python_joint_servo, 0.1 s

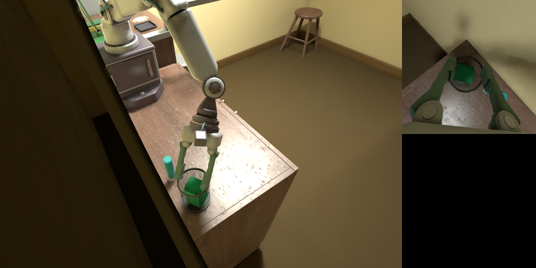R joints -8 65 74 -65 41 114, 581 -47 120, 36 -54 -76, -82 -57 2, 52. Camera 838 -151 572, -60 32 -74, 53 85 -6
arm.servo_j([-0.139, 1.139, 1.297, -1.130, 0.707, 1.990])
arm.gripper.move(0.052)

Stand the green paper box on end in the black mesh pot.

arm.servo_j([-0.141, 1.117, 1.309, -1.118, 0.713, 1.977])
arm.gripper.move(0.060)
